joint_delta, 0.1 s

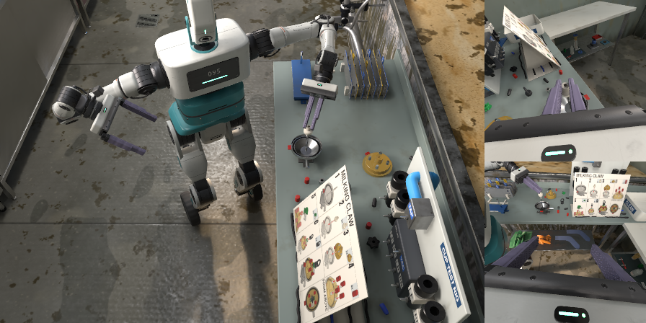R joints -32 75 77 119 -47 88 -22, 330 -308 307, 41 71 -58, 84 -54 -7, 128. L joints -49 77 57 133 -76 45 -19, 430 250 178, 60 -60 -52, -71 -70 -1, 17. Torso joints 333. Base. Camera 1321 -347 1327, -58 21 -79, 40 91 -5

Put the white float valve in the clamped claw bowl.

R500499499501499500499500 L535485431500474489486492 T501 B500500500
